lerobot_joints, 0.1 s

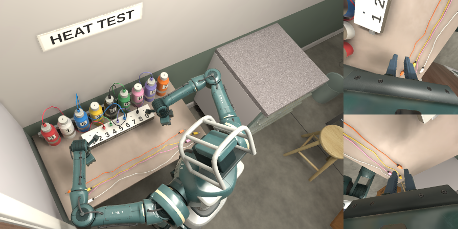R joints 97 32 -111 108 99 -92 22, 368 -169 135, -24 -28 -93, 77 -64 0, 19. L joints 92 55 -99 93 93 -81 -58, 492 293 155, 0 -6 -100, -100 9 -1, 19. Torso joints 403. Base. Camera 47 435 1545, 21 -41 -89, -71 -69 15
{"right_j1.pos": 96.5, "right_j2.pos": 32.4, "right_j3.pos": -110.8, "right_j4.pos": 107.7, "right_j5.pos": 98.8, "right_j6.pos": -91.8, "right_j7.pos": 22.4, "right_grip.pos": 17, "left_j1.pos": 91.9, "left_j2.pos": 54.9, "left_j3.pos": -98.9, "left_j4.pos": 92.6, "left_j5.pos": 93.5, "left_j6.pos": -80.5, "left_j7.pos": -57.9, "left_grip.pos": 17, "t1.pos": 403.0, "forward.pos": 0.0, "left.pos": 0.0, "turn_left.pos": 0.0}

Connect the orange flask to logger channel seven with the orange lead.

{"right_j1.pos": 94.3, "right_j2.pos": 28.5, "right_j3.pos": -114.2, "right_j4.pos": 108.4, "right_j5.pos": 95.7, "right_j6.pos": -94.5, "right_j7.pos": 18.1, "right_grip.pos": 17, "left_j1.pos": 91.6, "left_j2.pos": 55.8, "left_j3.pos": -103.1, "left_j4.pos": 96.7, "left_j5.pos": 82.4, "left_j6.pos": -82.4, "left_j7.pos": -58.1, "left_grip.pos": 17, "t1.pos": 402.9, "forward.pos": 0.1, "left.pos": 0.0, "turn_left.pos": 0.0}
